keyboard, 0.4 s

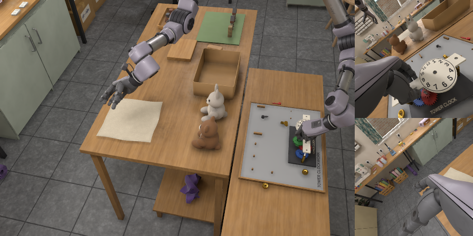R -338 951 956, -55 49 -68, -54 40 74, 96, tips 15 -12 123, 26 105 124, 5 106 125, -16 106 122, -40 102 103. L 492 1194 933, 1 100 5, 97 0 -24, 24, tips 15 -28 124, 22 -67 125, 5 -67 125, -12 -43 56, -28 -40 51. Base. Camera 1305, -5 74 67, 100 6 0

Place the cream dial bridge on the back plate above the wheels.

L> f2 x15
